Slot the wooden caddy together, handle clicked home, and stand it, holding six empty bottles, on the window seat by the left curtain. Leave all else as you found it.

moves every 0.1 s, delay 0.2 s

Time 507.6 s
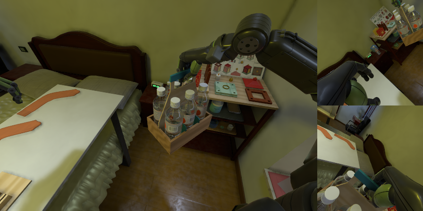C543 R522564353485598515432479570000t515548621i522553625m505550624r487549622l474554609e611552302 L394563317507599510448512416049t515485624i524421626m506421625r490460566l478461559e368546224

B500500422
B500500420
B500500418
B500500417
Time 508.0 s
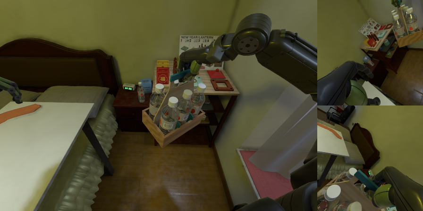C543 R522564353485598515432479570000t515548621i522553625m505550624r487549622l474554609e611552302 L394563317507599510448512416049t515485624i524421626m506421625r490460566l478461559e368546224

B500500416
B500500417
B500500417
B500500418
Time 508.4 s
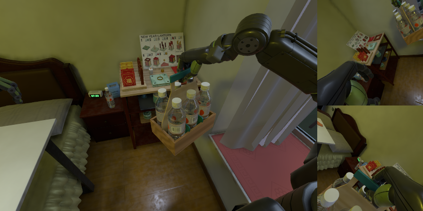C543 R522564353485598515432479570000t515549621i522553625m505550624r487549622l474554609e611552302 L394563317507599510448512416049t515485624i524421626m506421625r490460566l478461559e368546224

B500500420
B500500422
B500500424
B500500428
